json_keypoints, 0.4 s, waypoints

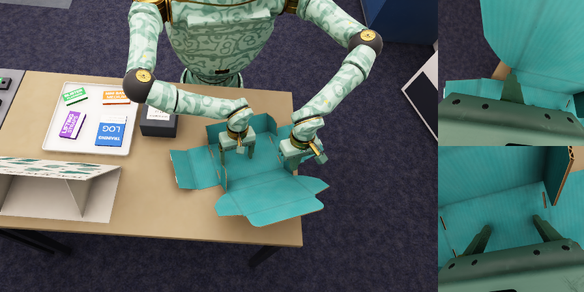R 540 -29 777, 27 2 -96, 8 -100 0, 90. L 631 131 847, 23 2 -97, 9 -100 0, 0. Base. Camera 971 -241 1745, -44 15 -88, 20 98 6
{"right": {"points": [507.6, -31.8, 892.3, 535.7, 25.9, 776.9, 545.0, -83.7, 776.8]}, "left": {"points": [603.8, 128.4, 964.0, 631.8, 121.1, 847.1, 630.1, 141.1, 847.1]}, "base": [0.0, 0.0, 0.000]}

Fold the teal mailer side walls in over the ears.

{"right": {"points": [508.4, -32.6, 880.4, 535.2, 26.0, 765.3, 544.6, -83.3, 764.1]}, "left": {"points": [567.8, 125.2, 965.3, 598.7, 118.4, 849.1, 597.0, 138.3, 849.2]}, "base": [-0.1, 0.1, 0.000]}
